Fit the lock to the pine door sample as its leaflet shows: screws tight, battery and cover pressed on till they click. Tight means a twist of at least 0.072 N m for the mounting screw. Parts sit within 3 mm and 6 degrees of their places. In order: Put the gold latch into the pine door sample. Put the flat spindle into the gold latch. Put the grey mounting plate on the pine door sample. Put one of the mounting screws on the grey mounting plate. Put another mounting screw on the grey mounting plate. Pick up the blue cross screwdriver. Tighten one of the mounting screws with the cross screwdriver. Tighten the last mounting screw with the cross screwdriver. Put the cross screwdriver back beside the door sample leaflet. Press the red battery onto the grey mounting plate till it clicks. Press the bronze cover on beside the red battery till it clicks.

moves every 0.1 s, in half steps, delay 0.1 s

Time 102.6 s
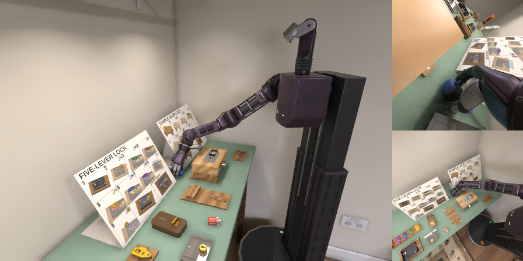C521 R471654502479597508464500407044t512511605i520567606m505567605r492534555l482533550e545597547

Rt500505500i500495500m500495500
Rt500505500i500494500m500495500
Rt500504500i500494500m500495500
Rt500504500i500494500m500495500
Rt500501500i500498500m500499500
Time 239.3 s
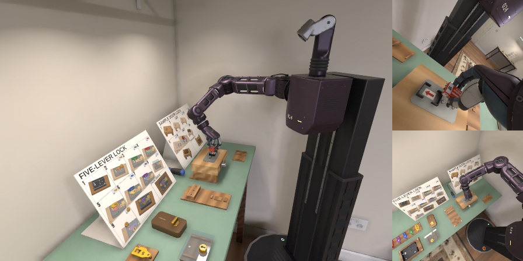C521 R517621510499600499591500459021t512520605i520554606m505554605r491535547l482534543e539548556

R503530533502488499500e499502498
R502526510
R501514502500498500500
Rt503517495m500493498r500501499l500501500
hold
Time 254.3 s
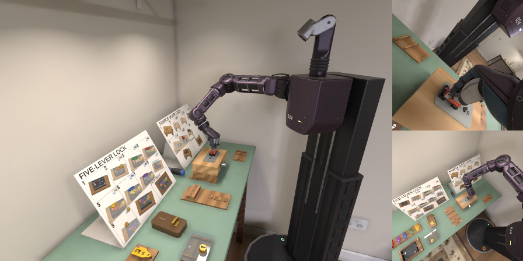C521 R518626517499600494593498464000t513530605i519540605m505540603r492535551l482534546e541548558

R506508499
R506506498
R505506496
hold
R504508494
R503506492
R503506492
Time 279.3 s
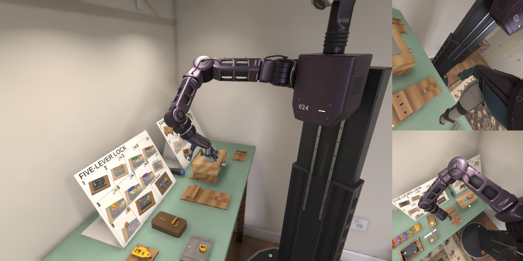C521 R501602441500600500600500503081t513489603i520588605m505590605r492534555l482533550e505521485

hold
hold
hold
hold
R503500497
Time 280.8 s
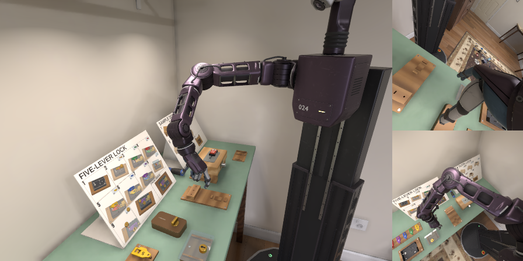C521 R493615420477596517579528446081t513489603i520588605m505590605r492534555l482533550e504532475

R467532443484592513500e536640539
R461530449479600507500e536608524
R460526458477598501500e532578514
R461522469476590500500e532564514
R459522485477584497500e533558516
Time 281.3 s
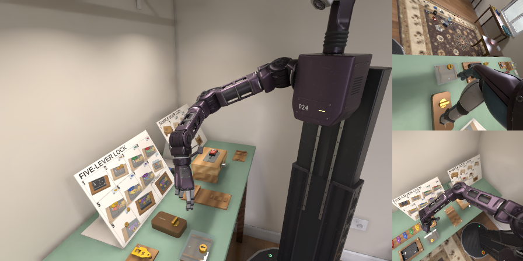C521 R484623408489598516513517402081t513489603i520588605m505590605r492534555l482533550e512558480

R462520497476574495500e532550519
R466516506478564494500e529542518
R470512511482554495500e525534518
R477510512488540497500e519524514
R487506510491526499500e513516510
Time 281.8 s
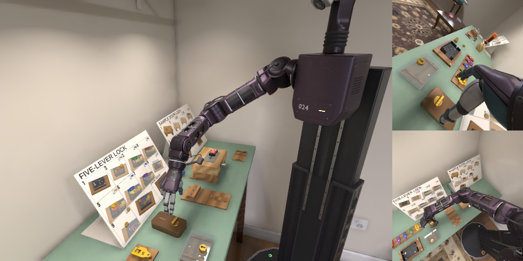C521 R475627409500600502461502408081t513489603i520588605m505590605r492534555l482533550e518568484

R493502505496512500500
hold
hold
hold
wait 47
R498516501
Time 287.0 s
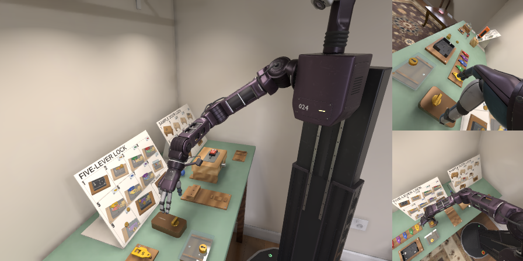C521 R474627409500600500456500410081t513489603i520588605m505590605r492534555l482533550e519569484

R493536503
R487550506
R483556507
R487550506
R491538504
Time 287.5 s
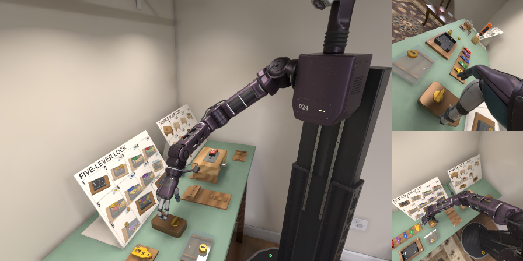C521 R471638411501600500456501410081t513489603i520588605m505590605r492534555l482533550e521573478

R494520502
hold
hold
R502498499
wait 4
R504498498
hold
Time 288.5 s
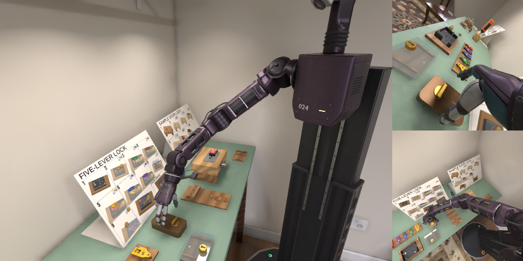C521 R470642411500600500456500410081t513489603i520588605m505590605r492534555l482533550e521573476

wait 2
R502498499
R502502499
R503516501
R502528504
R502536504
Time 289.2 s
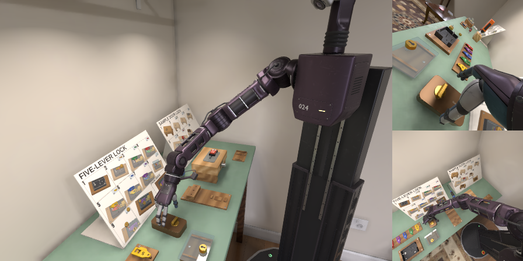C521 R470645411500600500456500410081t513489603i520588605m505590605r492534555l482533550e522574474

R501538502499502503500
R504532500
R504522500500500500500
hold
hold
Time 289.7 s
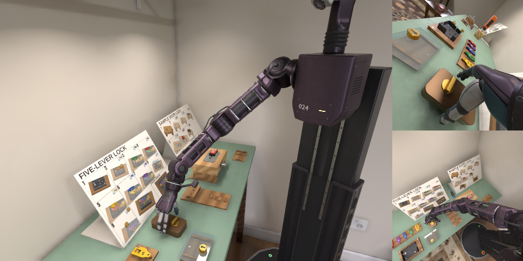C521 R470653412500600500456500410081t513489603i520588605m505590605r492534555l482533550e524577469

hold
Rt500511502i500495501m500494501
Ri500495501
Ri500496500m500495500
Rt499505500i500501499m500496500
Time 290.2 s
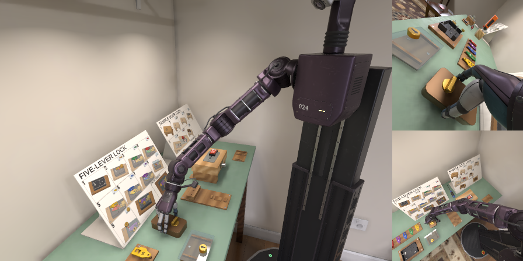C521 R470653412500600500456500410071t513499605i520581607m505584606r492534555l482533550e524577469

Rt500499500i500506498m500496500
Rm500495500
R502500499m500496500
Rm500495500
Rm500495500
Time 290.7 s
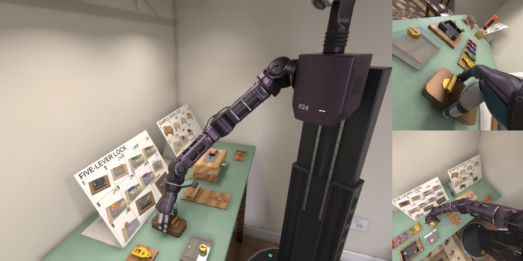C521 R470653412500600500456500410071t513497605i520583606m505578605r492534555l482533550e524577469

Rt500503500i500503499m500499499
Rt500516501i500497501m500494499r500500499l500500498
Rt501527500i500491502m500488499r500500497
Rt501531498i499488502m500484498l501500498
Rm500483498r500500498l501500498
Rt501529497i499489501m499482497r500500498
Rr500500498l500500498
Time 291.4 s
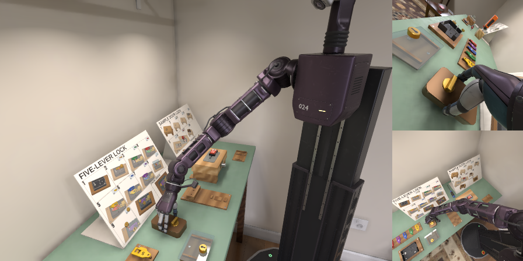C521 R470653412500600500456500410064t513502605i519580607m505578605r492534552l483533547e524577469

Rr500500498l500500498
R502492499
R502472499i500492501m500482498r500500498l500501498
R503452503500502500500
R508430514500506500500
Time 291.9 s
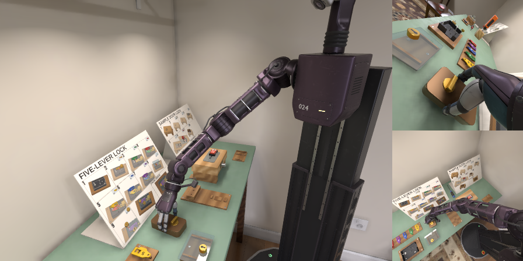C521 R469649412500600500455500410064t514502605i519579607m505578605r492534549l482534545e523575473

R516420528500512500500t500529497i500491501r500501499l500501499
R525412542500518500500
R531412552500524500500
R532410558500526500500t499529497r499501499l500500499
R533416562500528500500
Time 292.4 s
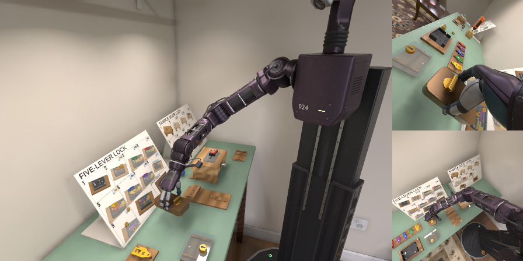C521 R474629421500600500442500418064t513502605i519579607m505578605r492535548l482535543e523567497

R536430569499530498500
R540448577499532498500
R542472582500534500500
R543490584500536500500
R543498584501538497500
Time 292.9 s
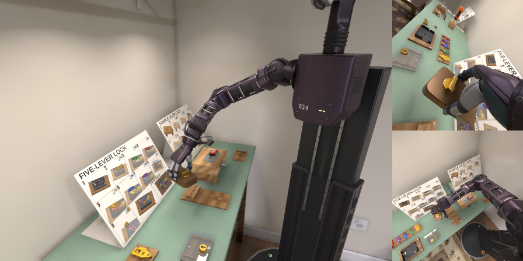C521 R484616441499600499422499438064t512502605i519579607m505578605r491535547l482535543e530556518

R544498586501538497500
R544498586502536499500e513420545
R544500586502536499500e501406532
R543500584500536500500e487396514
R543498584500538500500e474392496
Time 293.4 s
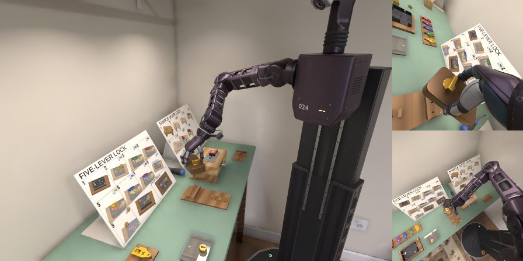C521 R494615464500600500406500467064t512502605i519579607m505578605r491535547l482535543e532534528

R544498581502536499500e473402483
R541498585502536499500
R542500587502538499500
R542498587502538499500
R542498587502538499500
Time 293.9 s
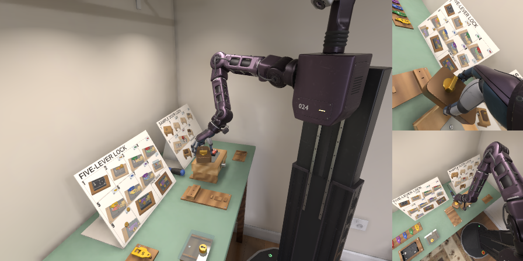C521 R505615486500600500400500499064t512502605i519579607m505578605r491535547l482535543e527515524

R542498587500538500500t502528497r500501499
R541500585502536499500
R536502574502534499500
R523508542502526499500
R509516516502520499500
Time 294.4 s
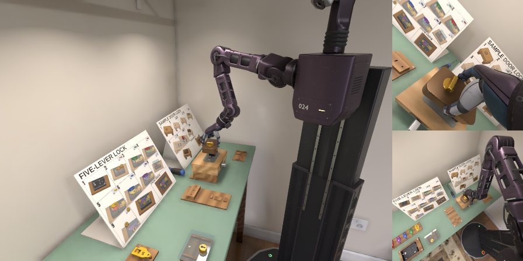C521 R515616506500600499405500530064t513502605i519579607m505578605r491536547l482535543e528511524

R502526499
R501528497
R499516498
hold
R501498497
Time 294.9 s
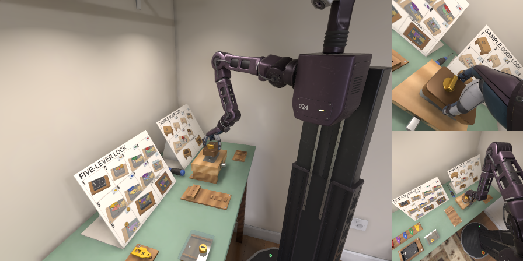C521 R515621507500600500407500536064t513502605i519579607m505578605r491536547l482535543e529517526

Rt500528497
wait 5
R500498496
hold
hold
hold
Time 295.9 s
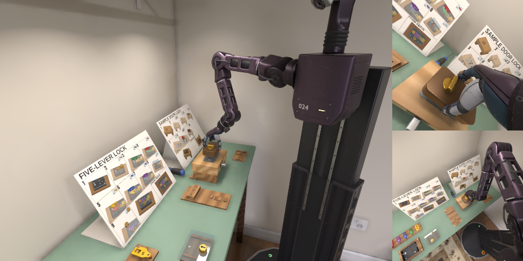C521 R515621507500600500407500536064t513502605i519579607m505578605r491536547l482535543e529517526

R499510498503500501500t499528497m500481498
R498520496504500500500
R498524496506500499500
R500524496506498499500
R500522496
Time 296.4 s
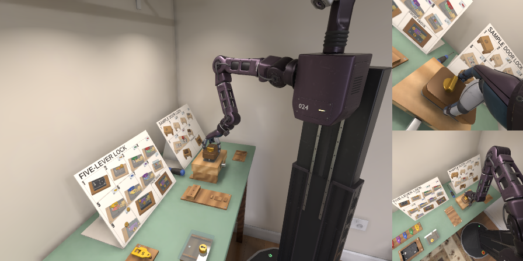C521 R515626507500600503406499535064t512502605i519579607m505578605r491536547l482535543e531524528

R500518496
R498508496
hold
R501498497
hold
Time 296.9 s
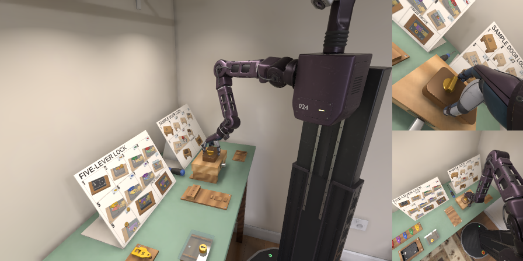C521 R515629507500600504406499535064t512502605i519579607m505578605r491536547l482535543e532527529

hold
R501498497500502500500t502538494i500486501m500476496
R501500497502504499500t503540493i500485501m500475496
R499500498t503541492i499484501m499474495
R497500499
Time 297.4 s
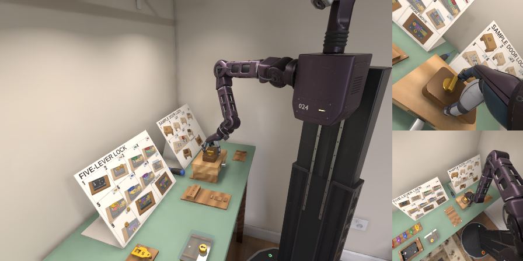C521 R515629507501600505407499537063t512502605i520578607m506578605r491536547l482535543e532527529

R498500501
R502502499
R504500498
R505500496
R502500495
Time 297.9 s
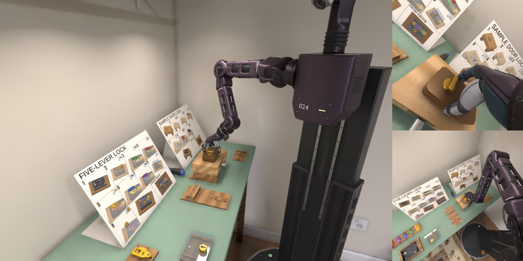C521 R515629507501600505407499537063t512502605i519578607m505578605r491536547l482535543e532527529

R499500494
hold
R499502498
R500504500
R500508500t504542491
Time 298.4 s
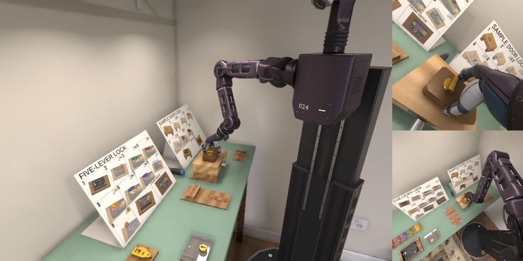C521 R515629507501600505407499536063t512502605i519578607m505577605r491536547l482535543e532528529

R499510498
R499514498
R500516500
R502520499t504543491i500483501m500477496
R501522497
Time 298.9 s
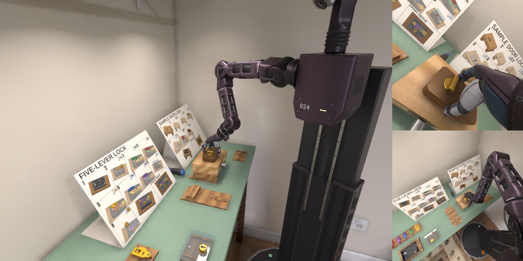C521 R515630507500600505407498536063t512502605i519578607m505577605r491536547l482535543e532529529

R501524497
R497500499500500500500
hold
hold
hold
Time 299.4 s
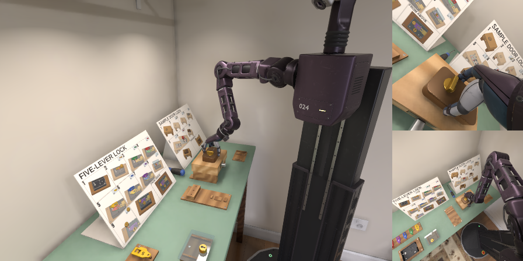C521 R515630507500600505407498537063t512502605i520578607m505577605r491536547l482535543e532528529

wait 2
Rt502532496i499489501m500484498
R497500497t500509500i500497500m500495500
Rt500499500i500501500m500501500
R499496498t500497500i500503500m500503500
R501484497t500495500i500504499m500507500
R501468497t501491499i500506499m500511500r500500501l500500501
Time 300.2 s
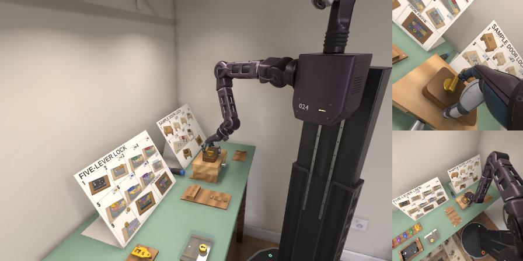C521 R514629507500600505407498537070t512498604i519581607m505579605r491536547l482535543e532527529

R501452497i500506498m500508500r500498505l500498504
R501442497t501496499i501507498r500499504l500499503
R499440498r500499505l501499505
R499442498t500501500r500499504
R501452497r500499504l501499503
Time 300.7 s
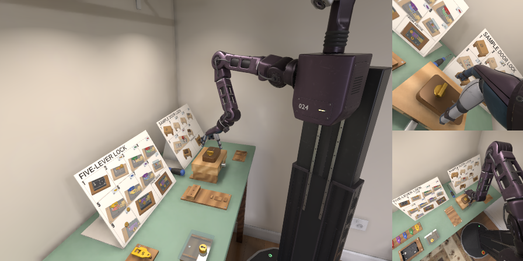C521 R514616507500600505407498536081t513490603i520586605m505589605r491534552l482533547e528512524

R501464497i500502499r500500502
R502480499l500500501
hold
hold
hold
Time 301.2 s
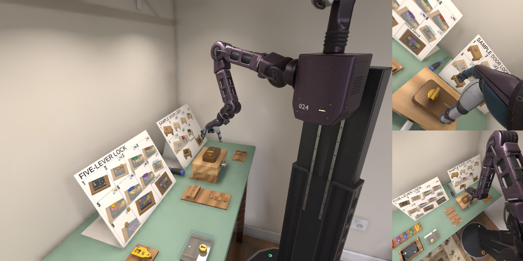C521 R514610507500600505407498537081t513491603i520585606m505589605r492534555l482533550e528506522

hold
R501494497
R501482497e499482498
R501466497e498466496
R501452497e498450494
R501450497e498450496
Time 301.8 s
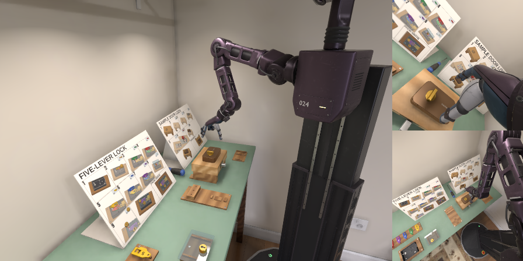C521 R514603507500600505407498536081t513491603i520585606m505589605r492534555l482533550e527499521

R499454498e500454500
R499456498e501456502
R501458497e501458502
R501464497e501466502
R501478497e501480506
